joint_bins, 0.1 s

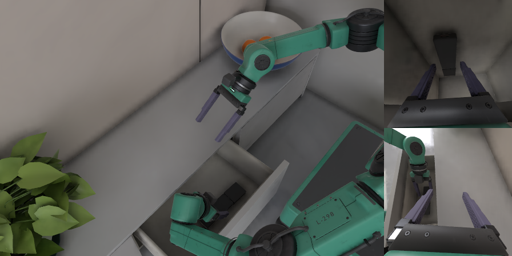R joints 73 8 -90 59 -75 42 -42, 493 193 335, 12 69 -72, 98 -17 0, 76. L joints 25 56 -58 56 -67 62 60, 380 279 112, -4 -53 -85, 100 -7 0, 62. Torso joints 183. Camera 154 607 1069, 41 -42 -81, -73 -68 -2

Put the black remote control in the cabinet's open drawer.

128 128 128 128 128 128 128 242 129 141 130 146 129 131 138 211 128
